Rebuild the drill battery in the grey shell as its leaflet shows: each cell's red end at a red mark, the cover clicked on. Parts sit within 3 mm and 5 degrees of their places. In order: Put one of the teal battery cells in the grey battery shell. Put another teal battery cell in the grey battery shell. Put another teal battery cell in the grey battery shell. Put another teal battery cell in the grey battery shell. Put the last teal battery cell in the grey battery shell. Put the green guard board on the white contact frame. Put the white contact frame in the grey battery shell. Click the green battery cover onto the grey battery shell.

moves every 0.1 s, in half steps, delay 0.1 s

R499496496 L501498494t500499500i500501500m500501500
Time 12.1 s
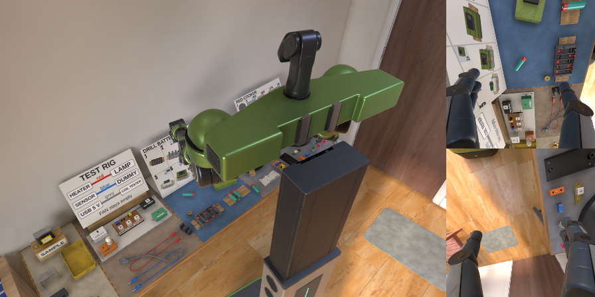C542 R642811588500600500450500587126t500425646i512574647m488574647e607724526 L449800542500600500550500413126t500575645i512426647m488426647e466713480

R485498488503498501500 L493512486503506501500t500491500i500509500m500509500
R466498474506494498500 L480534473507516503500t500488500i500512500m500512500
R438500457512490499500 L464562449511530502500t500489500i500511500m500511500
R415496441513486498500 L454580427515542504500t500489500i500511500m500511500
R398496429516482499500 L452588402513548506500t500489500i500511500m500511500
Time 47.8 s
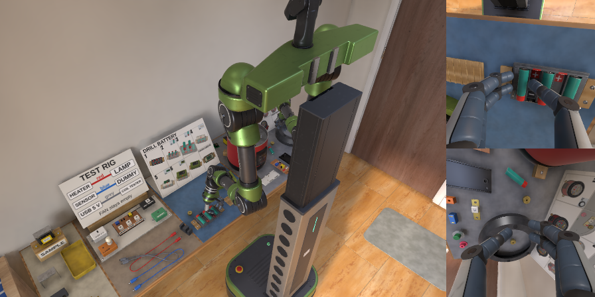C542 R585812637493596526417480552025t500478645i512521646m488520646e593752548 L484839510516599505427515433026t500522646i512479647m488479647e521749446

L607488585498510508500
L615496594497512509500
L619498596497510509500
L622498597497510509500
L622498597498512508500
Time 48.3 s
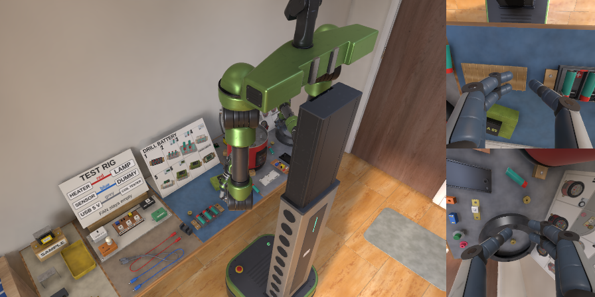C542 R585812637493596526417480552025t500478645i512521646m488520646e593752548 L507837528508600502421508439027t500522646i512479647m488479647e510752459

L622498597498512508500
L616498591498512508500
L607500585498510508500
L581510564
L553518540499504503500
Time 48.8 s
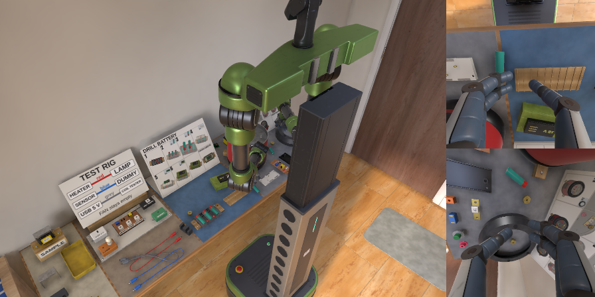C542 R585812637493596526417480552025t500478645i512521646m488520646e593752548 L532837548501600500416501446027t500522646i512479647m488479647e517751484

L524516518
hold
L502502499
hold
hold
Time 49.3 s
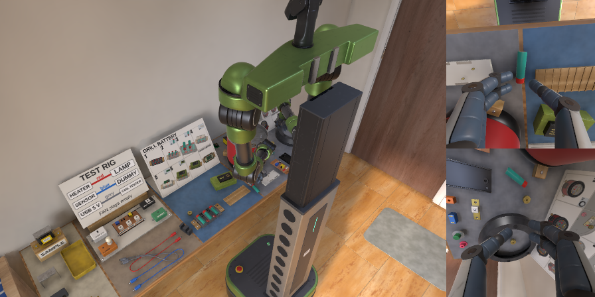C542 R585812637493596526417480552025t500478645i512521646m488520646e593752548 L537840552500600500415500447027t500522646i512479647m488479647e520750489

hold
hold
hold
hold
L501516497
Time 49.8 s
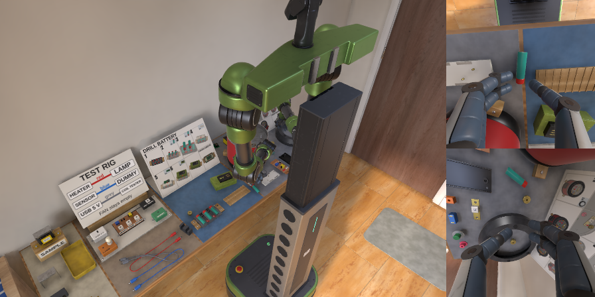C542 R585812638493596526417480552025t500478645i512521646m488520646e593752548 L537840552500600500415500447027t500522646i512479647m488479647e520750489

L501534497
L501544497
L501540497
L501526497
hold
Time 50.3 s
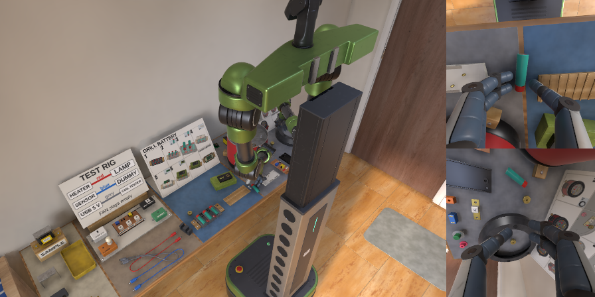C542 R585812638493596526417480552025t500478645i512521646m488520646e593752548 L537848552500600500415500447027t500522646i512479647m488479647e521749493

hold
Lt500496500i500505500m500504500
Lt500495500m500505500
Lt500495500i500505500m500505500
Lt500495500i500505500m500505500
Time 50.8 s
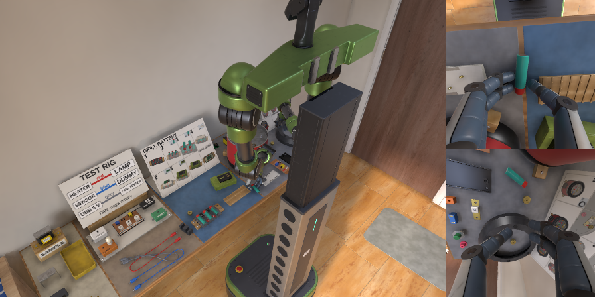C542 R585812637493596526417480552025t500478645i512521646m488520646e593752548 L537848552500600500415500447018t500518646i512483647m488483647e521749493

Lt500495500i500505500m500505500
Lt500499500i500501500m500505500
Lt500495498i500504498m500504498
L499500498t500487494i500510496m500509496
Lt500479490i500516493m500514493
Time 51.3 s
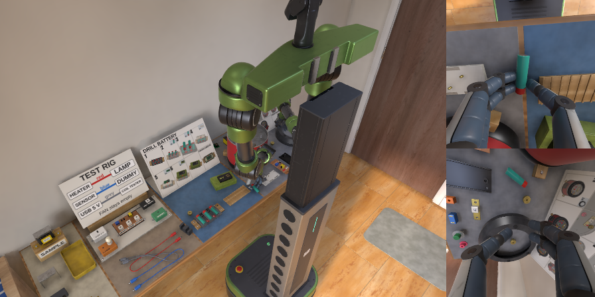C542 R585812637493596526417480552025t500478645i512521646m488520646e593752548 L537848552500600500415500447014t500516645i512485647m488485647e521749493

Lt500479490i500517493m500516493
hold
hold
R494506494501520504500 L496470493501492502500
R487516492501544509500 L486446486501480502500
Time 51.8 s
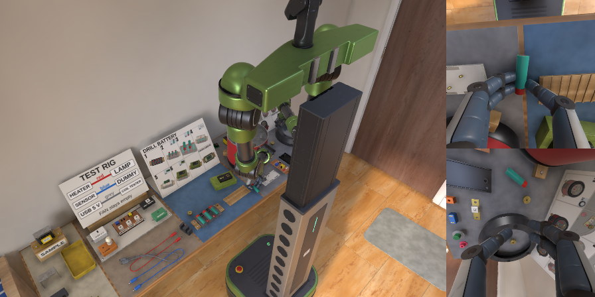C542 R585812637493596526418480554025t500478645i512521646m488520646e593752548 L537847552500600500416500446012t500515645i512485647m488486646e521749492

R481528489505572518500 L461446463507446500500
R477536487507590524500 L435466442512410499500
R476538485504602528500 L417484425516384499500
R474538486495610529500 L412490422516374499500
R475538488484612527500 L412492422512370499500
